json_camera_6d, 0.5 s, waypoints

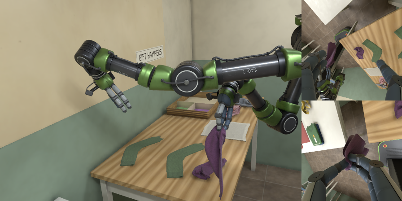R 261 102 889, -21 98 -8, 59 19 79, 0, tips 0 -15 142, 12 0 144, -12 -1 146. L -114 20 933, 55 80 24, -35 -4 94, 112, tips 0 65 146, 12 -64 147, -12 -63 147. Base. Camera 1500, -8 -95 -29
{"right": {"position": [0.261, 0.102, 0.889], "rotation": [-0.780, -0.118, 0.614, 0.590, 0.187, 0.785], "gripper": 0.000, "thumb": [0.000, -0.015, 0.142], "index": [0.012, 0.000, 0.144], "middle": [-0.012, -0.001, 0.146]}, "left": {"position": [-0.114, 0.020, 0.933], "rotation": [-0.763, 0.594, -0.256, -0.346, -0.040, 0.937], "gripper": 0.112, "thumb": [0.000, 0.065, 0.146], "index": [0.012, -0.064, 0.147], "middle": [-0.012, -0.063, 0.147]}, "base": [0.000, 0.000, 0.000]}

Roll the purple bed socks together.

{"right": {"position": [0.268, 0.058, 0.975], "rotation": [-0.781, -0.122, 0.613, 0.589, 0.184, 0.787], "gripper": 0.000, "thumb": [0.000, 0.003, 0.134], "index": [0.012, -0.014, 0.137], "middle": [-0.012, -0.018, 0.136]}, "left": {"position": [-0.114, 0.020, 0.933], "rotation": [-0.763, 0.594, -0.256, -0.346, -0.040, 0.937], "gripper": 0.072, "thumb": [0.000, 0.044, 0.146], "index": [0.012, -0.044, 0.147], "middle": [-0.012, -0.041, 0.147]}, "base": [0.000, 0.000, 0.000]}
